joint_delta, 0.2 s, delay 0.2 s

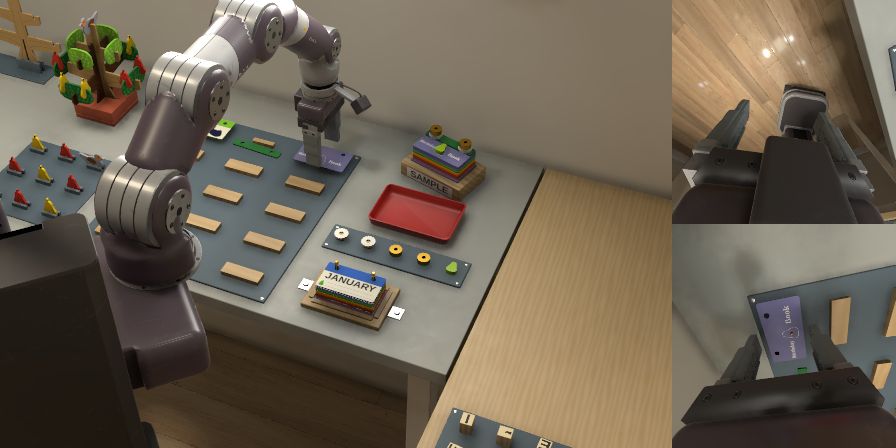R joints 46 57 19 57 0 46 -91, 422 -561 35, 0 0 -100, -70 71 0, 68. L joints 7 34 14 103 0 30 -7, 451 236 100, 0 0 -100, 0 -100 0, 94. Torso joints 731. Base. Camera -987 -96 1235, 69 -24 -69, -35 -94 -3

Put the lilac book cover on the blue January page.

R500517504492500486500500 B500500500
